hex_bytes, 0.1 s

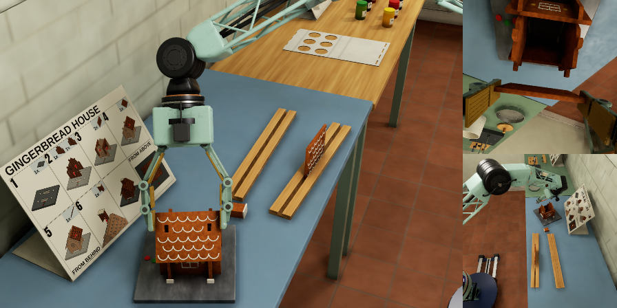R -101 818 903, 3 83 -56, 100 -3 1, 135. Base. Camera 993, -1 58 81, 100 1 0

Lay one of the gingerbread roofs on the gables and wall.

8287FD80F8008008003DA800800800
